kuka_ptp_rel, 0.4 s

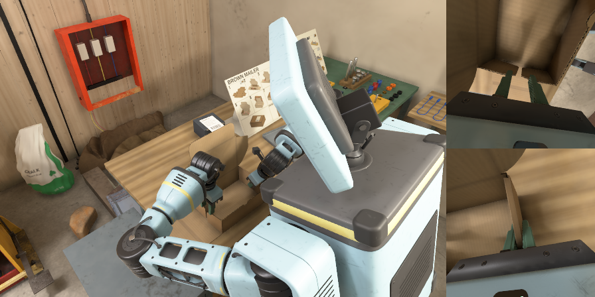R joints 104 36 -112 125 -137 77 -77, 433 -134 884, 47 -1 -88, -3 -100 0, 9. L joints 89 29 -78 108 -108 96 -16, 437 98 929, 4 -1 -100, -100 3 -4, 34. Torso joints 466. Base. Camera -104 518 1760, 57 -52 -64, -69 -73 -1

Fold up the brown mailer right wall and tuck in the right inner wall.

R: PTP_REL {A1 -1.73, A2 -0.70, A3 -0.79, A4 -1.56, A5 -2.09, A6 -0.72, A7 0.54}
R: GRIP(8.2)
L: PTP_REL {A1 0.09, A2 0.05, A3 0.08, A4 0.04, A5 0.05, A6 0.04, A7 -0.02}
L: GRIP(35.9)
